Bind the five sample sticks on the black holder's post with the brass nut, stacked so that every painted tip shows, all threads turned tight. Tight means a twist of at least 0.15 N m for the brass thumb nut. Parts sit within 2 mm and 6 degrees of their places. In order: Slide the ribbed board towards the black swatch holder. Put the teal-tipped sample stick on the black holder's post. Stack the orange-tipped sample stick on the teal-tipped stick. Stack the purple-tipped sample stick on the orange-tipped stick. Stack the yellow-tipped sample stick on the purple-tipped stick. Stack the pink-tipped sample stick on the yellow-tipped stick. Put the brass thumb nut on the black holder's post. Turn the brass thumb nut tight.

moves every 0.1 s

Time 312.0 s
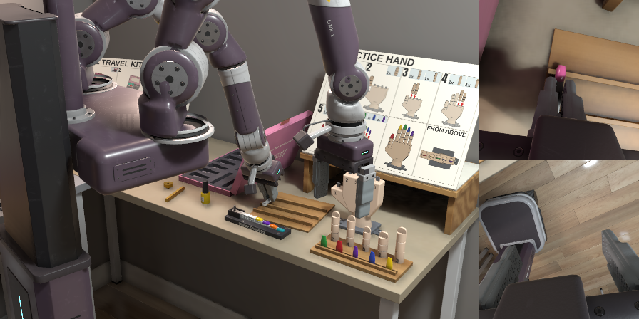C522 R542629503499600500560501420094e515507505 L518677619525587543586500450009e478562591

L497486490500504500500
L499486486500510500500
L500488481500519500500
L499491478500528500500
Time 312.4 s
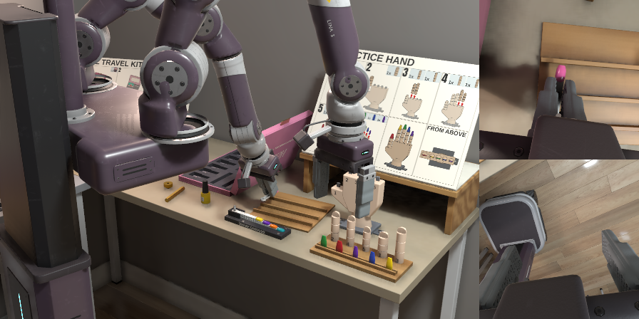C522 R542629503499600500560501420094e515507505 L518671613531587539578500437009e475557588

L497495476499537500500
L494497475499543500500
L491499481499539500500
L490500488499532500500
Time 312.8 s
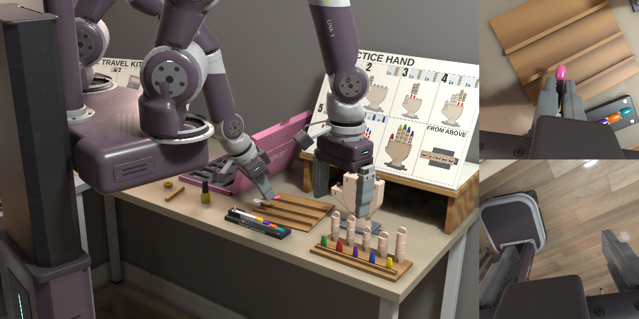C522 R542629503499600500560501420094e515507505 L516670603547587516532501405009e461556590

Re499500500 L490500491500528500500e489500512
Re498500500 L490500491500528500500e509492516
Re498500500 L486500489499536500500e521489525
L480501488499545500500
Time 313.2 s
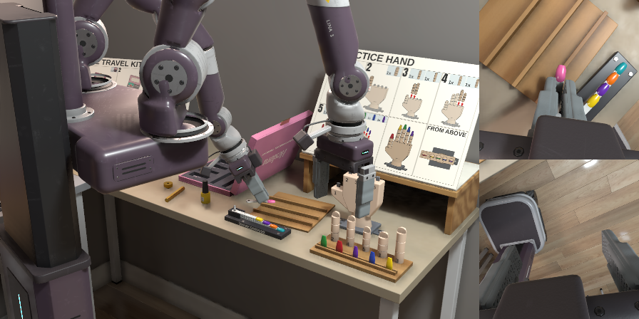C522 R542629503499600500560501420094e514508505 L513670600550587498495501400009e462554597

L478501489498544500500
L480502493499536500500
L487501496499522500500
hold
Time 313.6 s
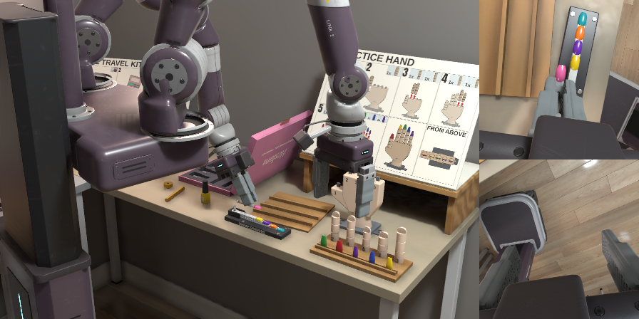C522 R542629503499600500560501420094e514508505 L504671596540587471441500419009e466554607

L498500500
hold
hold
hold
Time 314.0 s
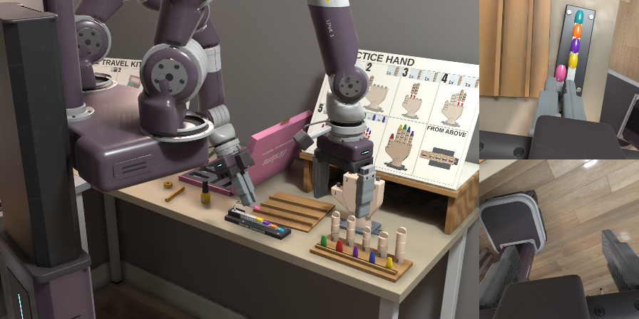C522 R542629503499600500560501420094e514508505 L504671596539587469439500421009e466554607

L495499495
L491499490501500500500
L493500492
L496501496
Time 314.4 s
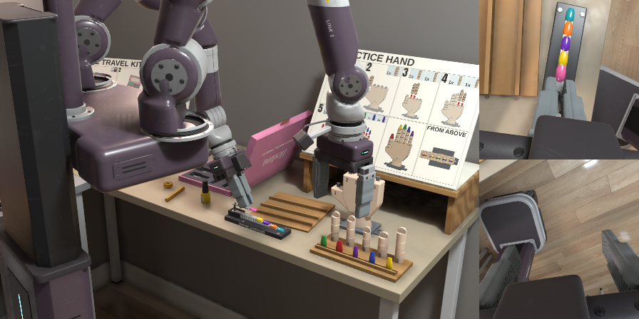C522 R542629503499600500560501420094e514508505 L502671593539587470439501421009e465553605

L498503499
L499504500
L499505500
L499506500
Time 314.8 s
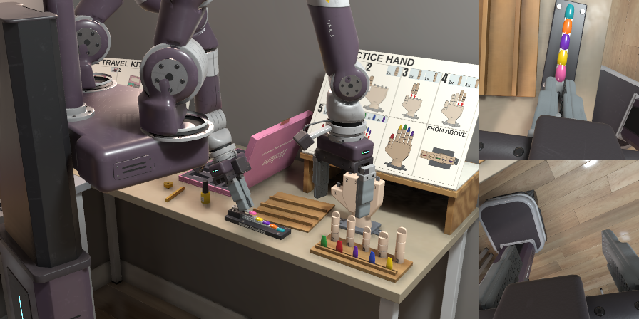C522 R542629503499600500561501420094e514508505 L502674592539587470439500421009e465555605

L499506500
L499504500
hold
hold
hold
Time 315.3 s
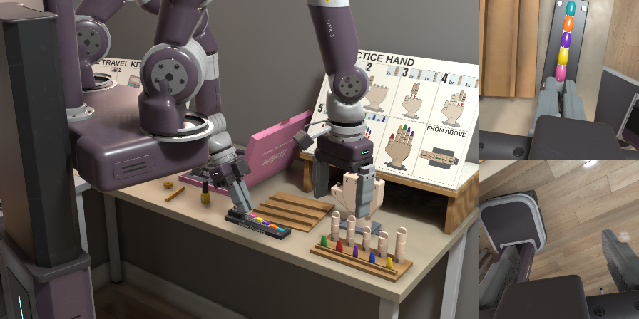C522 R542629503499600500560501420094e514508505 L502675592539587470439500421009e466557605

L499499500500500500527
hold
hold
hold
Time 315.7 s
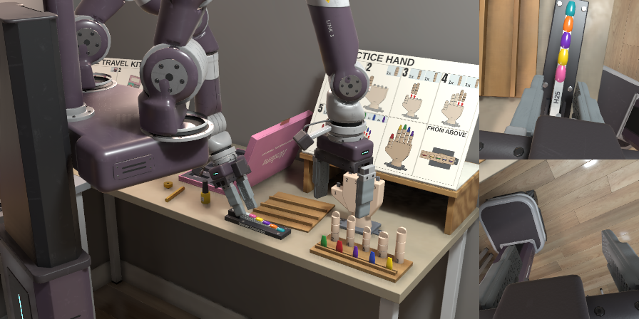C522 R542629503499600500560501420094e514508505 L502675592539587470439500421036e466557605

L499495501
L499486501
L492485502500496501500
L480492504501490502500
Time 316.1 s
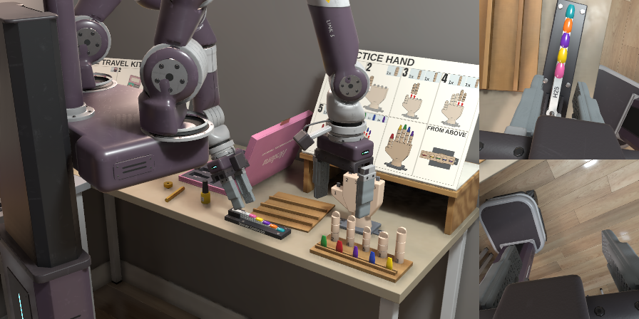C522 R543629503499600500560501420094e514508505 L500671593539588472442500418036e465553605

L467499508503483504500
L457501512503477506500
L450502516503472508500
L446502520503468509500
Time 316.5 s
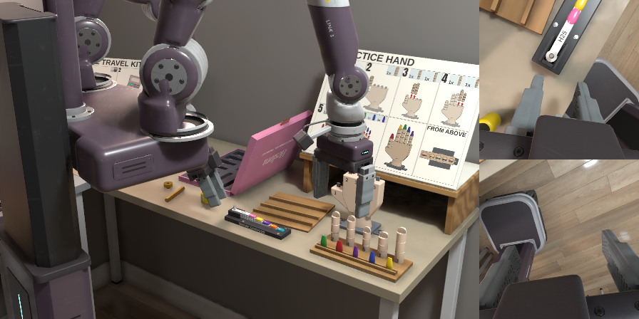C522 R542629503499600500560501420094e514508505 L481671599538592490475500403036e455550602

L444502526502465511500
L446502533501463512500
L452503539500463512500
L459503545498462512500
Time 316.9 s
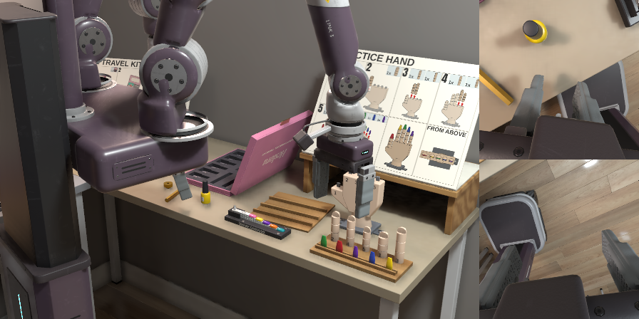C522 R542629503499600500560501420094e514508505 L460672613523597506528499404036e447547608

L466502549496462512500
L474502553495464511500
L481502553495467509500
L486501551495469508500
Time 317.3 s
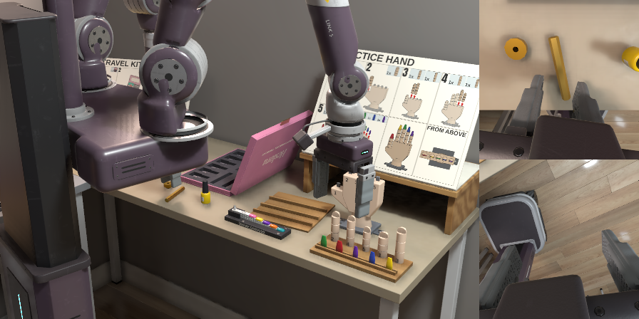C522 R542629503499600500560501420094e514508505 L450673635507600505572499430036e442547624

L490500546496474507500
L493500539496479505500
L497499528497486502500
L499499514499493501500
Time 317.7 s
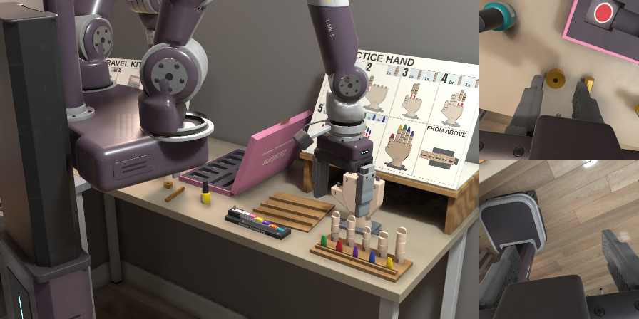C522 R542629504499600500560501420094e514508505 L447674649500600500588500452036e440548636

hold
hold
hold
L499499500
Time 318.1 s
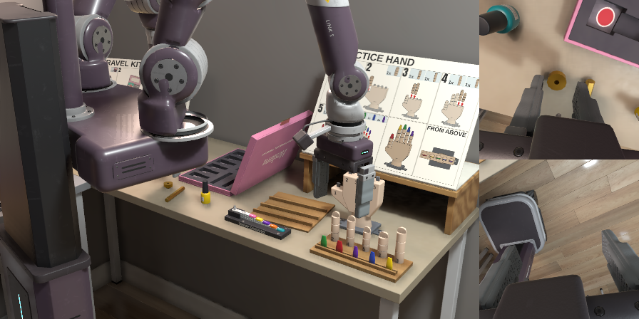C522 R542629503499600500560501420094e514508505 L447674649500600500588501452036e440548636

L498500499
L497505498500503499500
L496511496500506499500
L496514497500507500500
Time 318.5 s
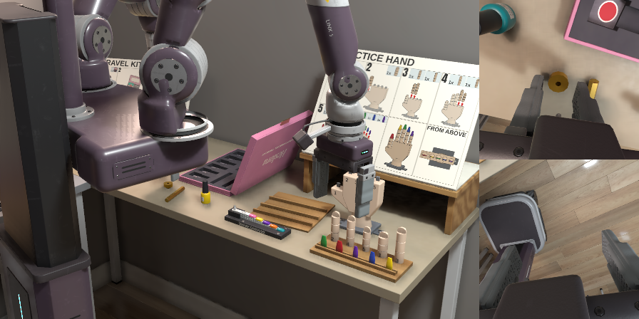C522 R542629503499600500560501420094e514508505 L446677648500600500585500447036e440551637

L498513498500507500500e499514499
Re497502500 L499510499e497511496
Re500501500 L499506499e497507496
L499503500
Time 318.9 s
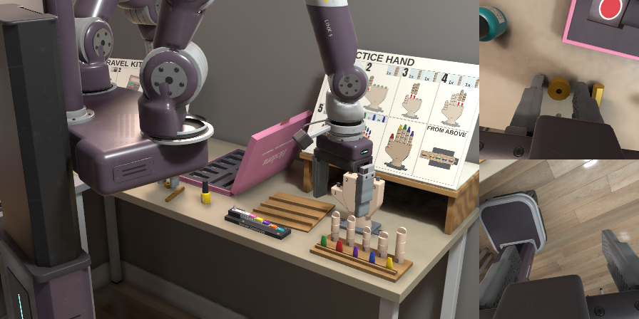C522 R542629503499600500560501420094e513508505 L446681648500600500582500443036e440555636

L499503499
L500501500
hold
hold
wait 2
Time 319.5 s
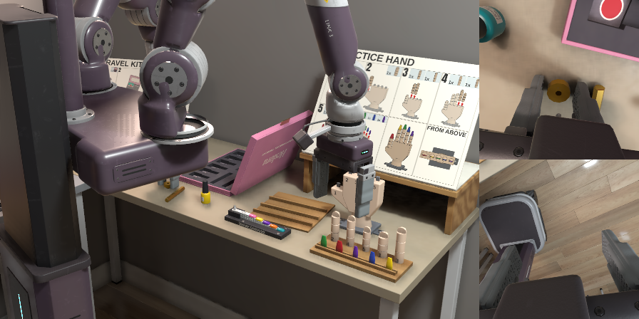C522 R542629503499600500560501420094e514508505 L446682648500600500582500443036e440556636

L499500500500500500464
hold
hold
hold
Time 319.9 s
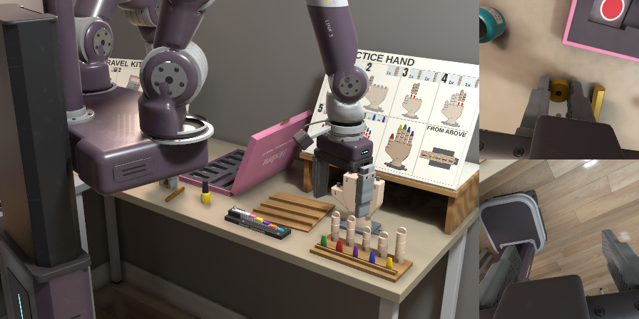C522 R542629503499600500560501420094e514508505 L446682648500600500582500443023e440556636

L499498499
L499493499
L500486498500499500500
L507472492500491500500
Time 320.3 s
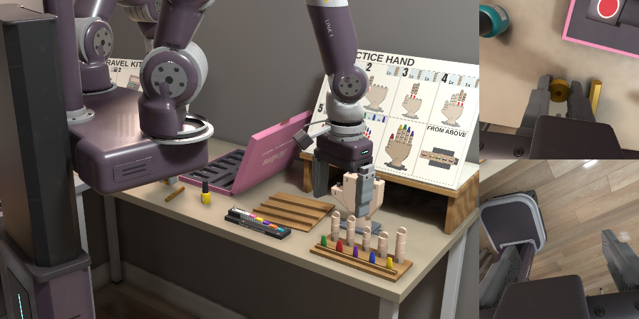C522 R542629503499600500560501420094e514508505 L446678648500600500584500445023e439554635

L515461484500480500500
L522462475499471500500
L527469468499464500500
L532478463499458500500e523480469
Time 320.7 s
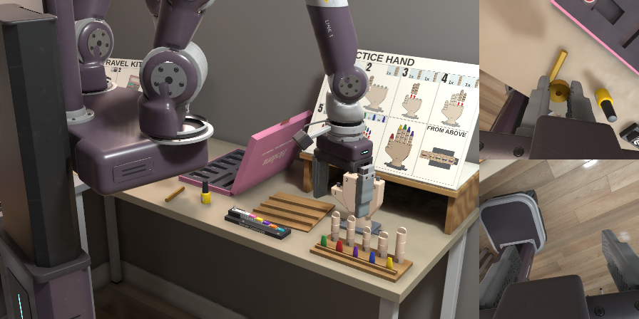C522 R542629503499600500560501420094e514508505 L457663636500600501599500488023e445539626

L536486460499453500500e524488466
L538493458499450500500e526495466
L538498456500449499500e526500466
L538501456500450499500
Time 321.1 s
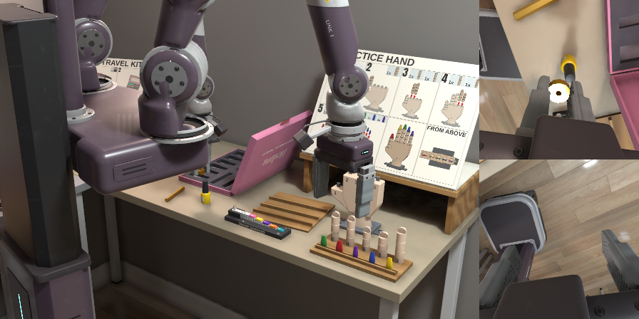C522 R542629503499600500560501420094e514508505 L473661619499600501582500557023e457536611

L536504458499452499500
Re505498499 L534507461499455499500e512505484
L530511465499459499500e518515474
L525515471500466499500e518517479
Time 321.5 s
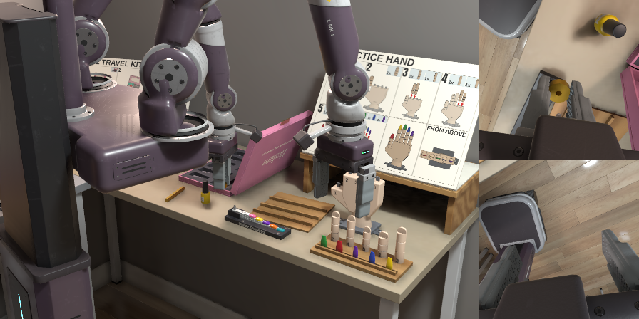C522 R542629503499600500560501420094e515507505 L487664603499600500532500595023e466540599

L518516478500475499500
L510510488500486499500
L503503495
L499500499
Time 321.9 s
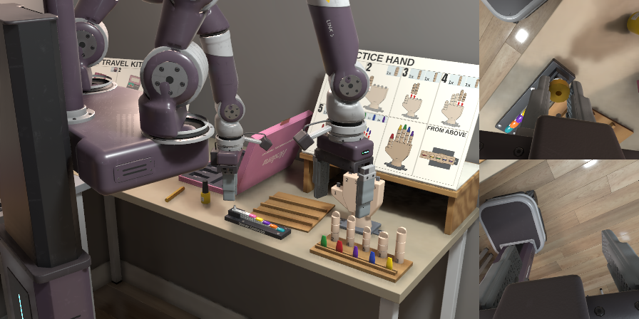C522 R542629503499600500560501420094e514508505 L491668599500600500515500599023e470545594

hold
L500500500
L504503499
L506507499
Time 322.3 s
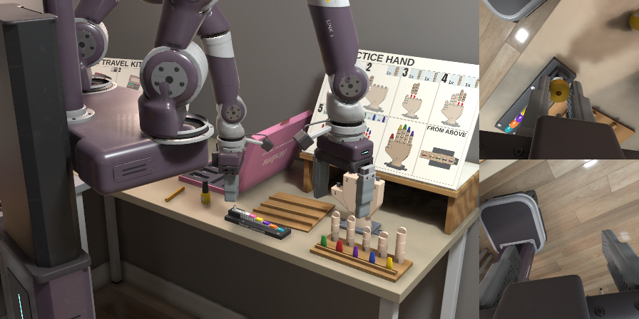C522 R542629503499600500560501420094e514508505 L492669599500600500515500599023e470546594

L505507499
L503505499
L500504500
L499504500
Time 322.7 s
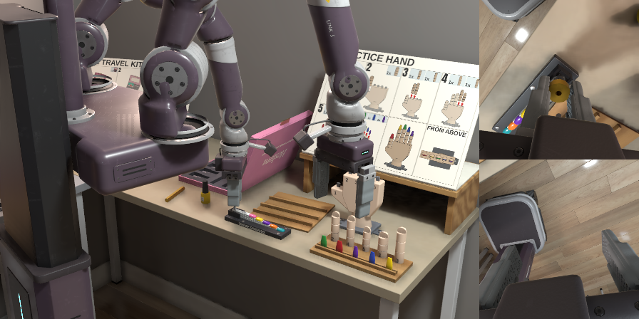C522 R542629503499600500560501420094e514508505 L494672598500600500515500599023e472549594

L499504500
L499504500
L499504500
L499503500
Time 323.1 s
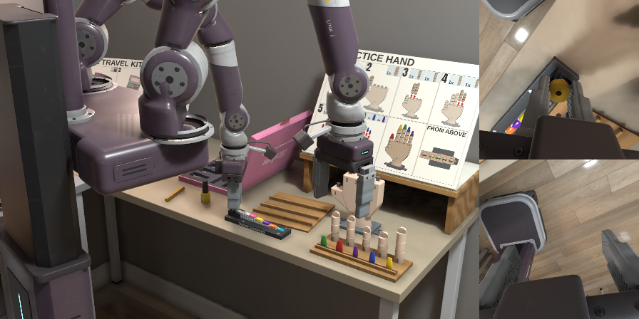C522 R542629503499600500560501420094e514508505 L494674598500600500515500599023e472551594

hold
L499500500
hold
hold
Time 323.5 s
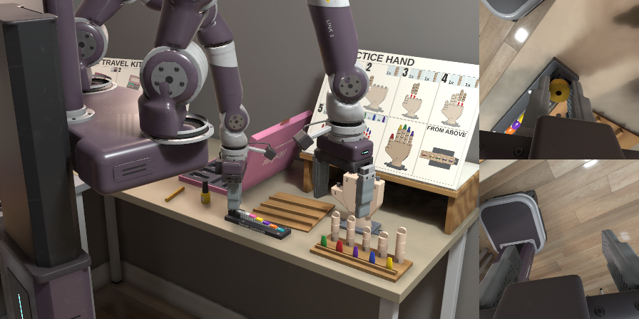C522 R542629503499600500560501420094e514508505 L494674598500600501515500599023e472551594

L499500500499523499500
L499500500499547499500
L499500500500557500500
L499500500500557500500
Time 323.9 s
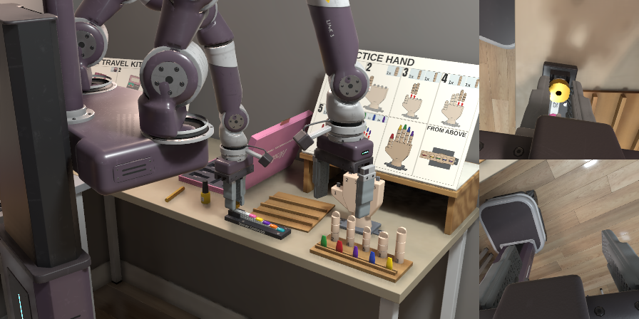C522 R542629503499600500560501420094e514508505 L494674598500600500572499570023e472551594

L499500500499557500500
L499500500500557500500
L499500500500557500500
L499500500499557500500
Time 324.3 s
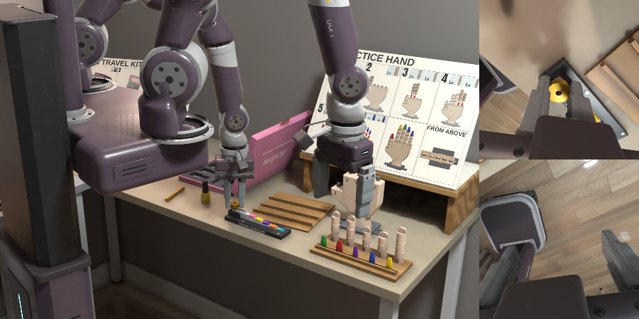C522 R542629503499600500560501420094e514508505 L494674598500600500600500492023e473551594

L499500500499558500500
L499500500500557500500
L499500500500557500500
L499500500500557500500
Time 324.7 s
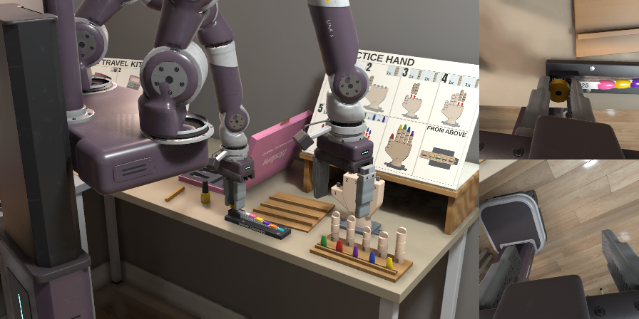C522 R542629503499600500560501420094e514508505 L494674598500600500560500420023e473551595

L499500500500557500500
L499500500500556500500
L499500500500557500500
Re501500500 L499500500500557500500e497502499
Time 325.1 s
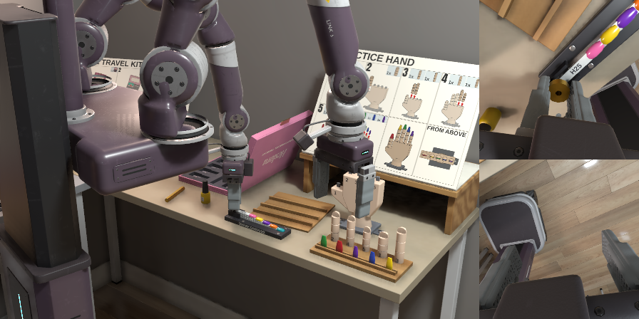C522 R542629503499600500560501420094e514508505 L494674598500600500479500402023e473551594

L499500500500557500500
L499500500500557500500
L499500500500557500500
L499500500500557500500
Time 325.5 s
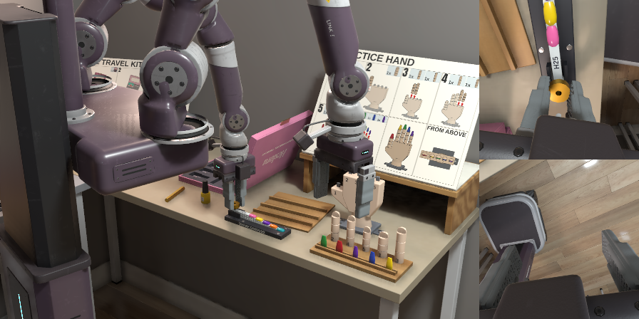C522 R542629503499600500560501420094e515508505 L494674598500600500413500451023e472551594

L499500500499557500500
L499500500499553500500
L499500500500534500500
hold
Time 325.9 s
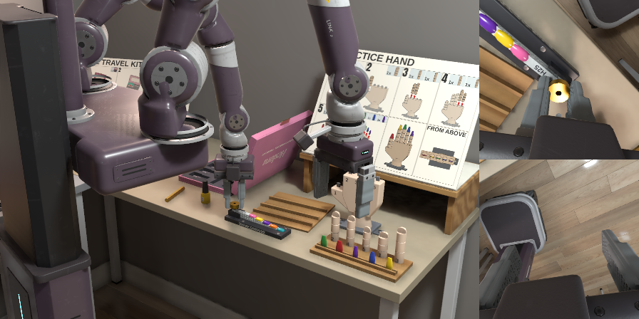C522 R542629503499600500560501420094e515508505 L494674598500600500401500510023e473551594

hold
L499500500500500500513
hold
hold
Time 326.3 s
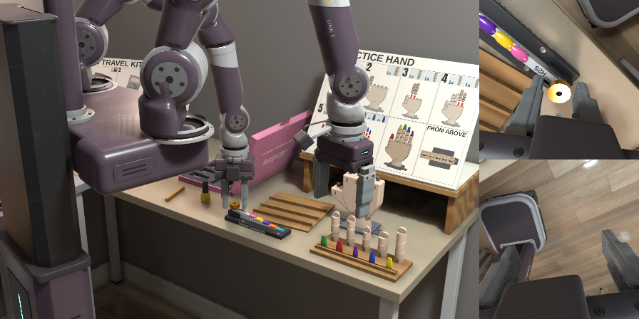C522 R543629503499600500560501420094e515508505 L494675598500600500401500511036e473551594

hold
L498499500500496500500
L499499500500476500500
L499499500500454500500
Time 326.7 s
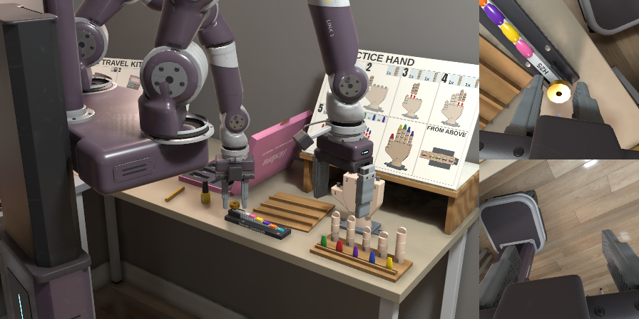C522 R542629503499600500560501420094e514508505 L494674598500600500401500486036e473551594

L499499500500444500500
L499499500500443500500e498500500
Re502500500 L499499500500442500500
L498499501500442500500
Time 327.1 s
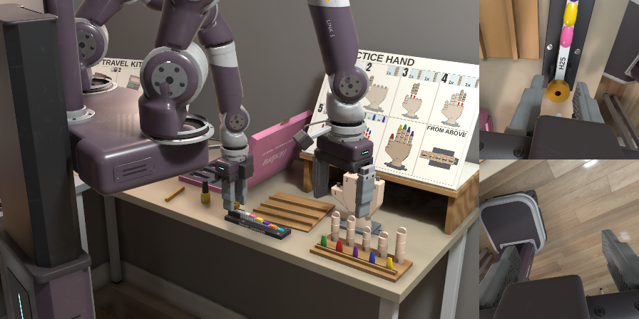C522 R542629503499600500560501420094e514508505 L494674598500600500445500416036e472551594

L499499501501443500500
L499500500500442500500
L499499500500442500500e498500499
L499499500500443500500
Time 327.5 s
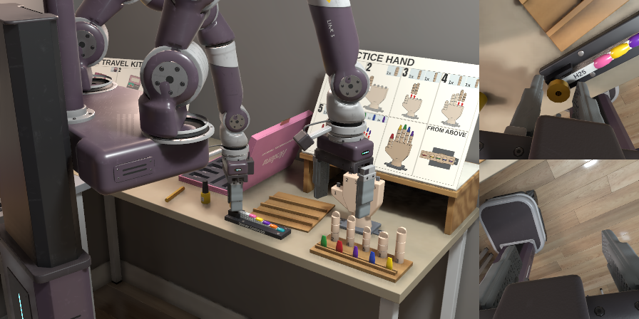C522 R542629503499600500560501420094e515508505 L494674598500600500527500404036e473551594

L498499500500443500500
L499499500500443500500
L499500500500442500500
L499499500500442500500
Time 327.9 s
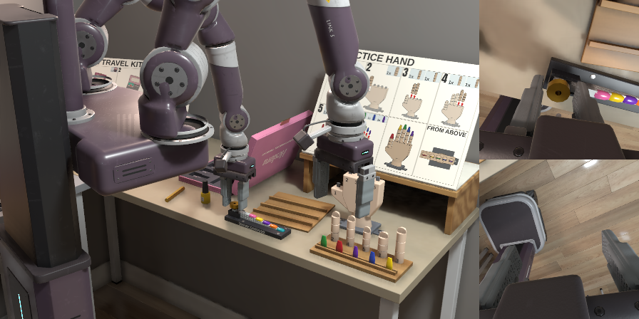C522 R542629503499600500560501420094e514508505 L494674598500600500585500448036e473551594

Re501500500 L499499500500442500500e497500499
L499499500500442500500
L499499500501442500500
L499499500501443500500
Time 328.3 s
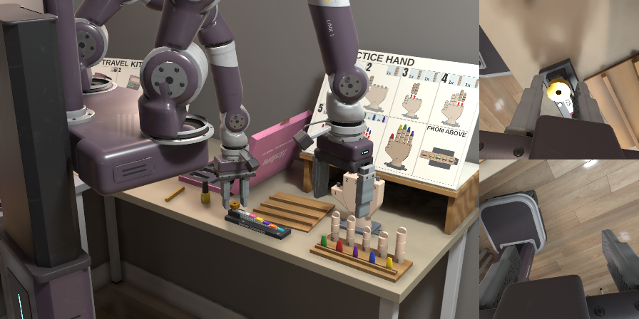C522 R542629503499600500560501420094e515507505 L494674598500600500591500541036e472551594

L499500500500443499500
L499500500500443499500
L498499500500442500500
L499499500500446500500
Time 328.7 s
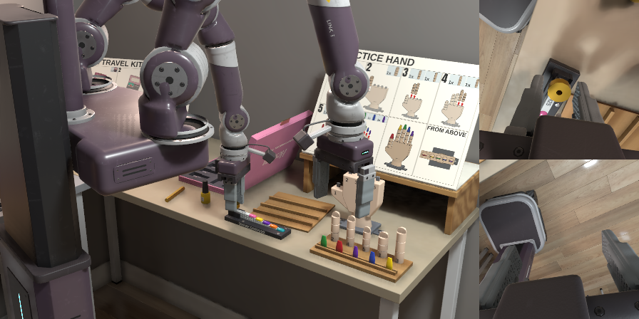C522 R542629503499600500560501420094e515507505 L494674598500600500529500596036e473551594

L499499501500466500500
hold
hold
hold
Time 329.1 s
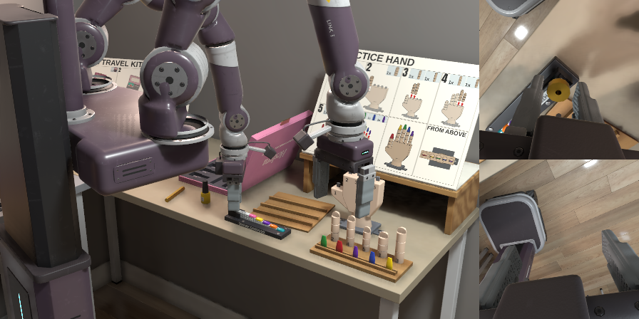C522 R542629503499600500560501420094e515507505 L494674598500600500510500600036e473551595

L499499500500500500464
hold
hold
hold
L499500500500513500500
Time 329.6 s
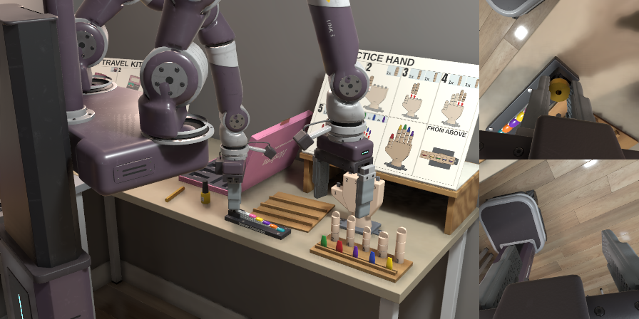C522 R542629503499600500560501420094e515507505 L494674598500600500510500600023e473551595

L499500500500536500500
L499500500500552500500
L499500500500557500500
Re501500500 L499499500500557500500e497501499
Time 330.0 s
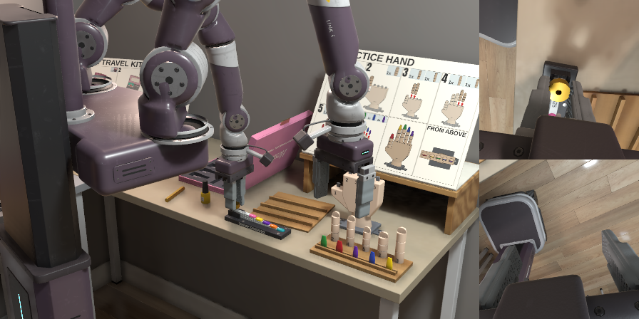C522 R542629503499600500560501420094e515508505 L494674598500600500570500572023e473551594

L499500500500557500500
L499500500500557500500
L499500500499558500500
L499500500499558500500
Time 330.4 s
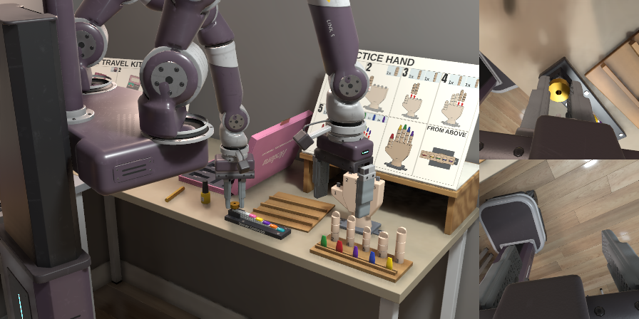C522 R542629503499600500560501420094e515507505 L494674598500600500600500495023e473551594

L499499500500558500500
L499499500500557500500
L499499500499557500500
L499500500500557500500
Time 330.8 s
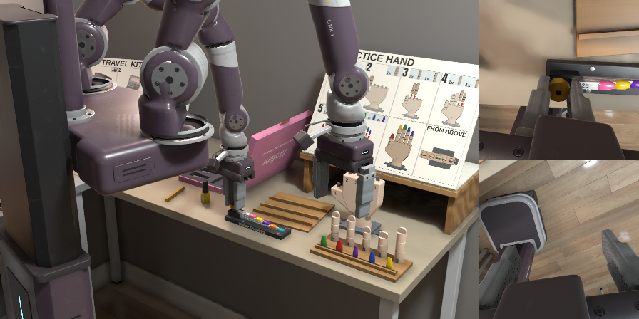C522 R542629503499600500561501420094e515507505 L494674598500600500561500421023e473551594

L499500500500557500500e498501500
L499500500500558500500
L499500500500558500500
L499500500499557500500
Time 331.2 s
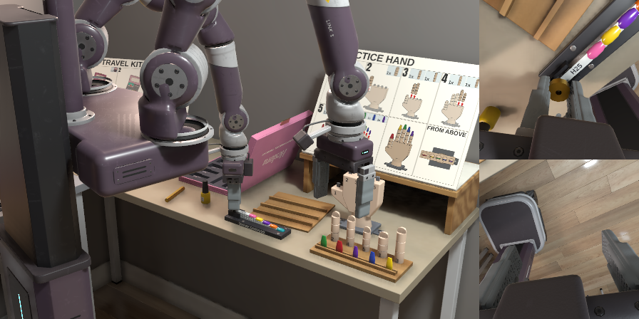C522 R542629503499600500560501420094e514508505 L494674598500600501481501402023e473551594

L499500500499558500500
L499499500500557500500
L499499500500557500500
L499499500500557500500
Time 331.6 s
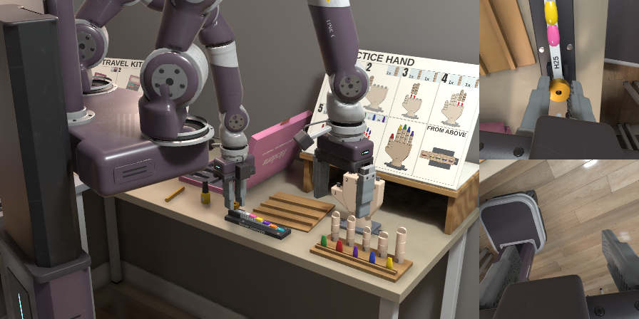C522 R543629503499600500560501420094e514508505 L494674598500600500414500450023e473551594

L499500500500558500500
L499500500500545500500
L499499500500522500500
hold
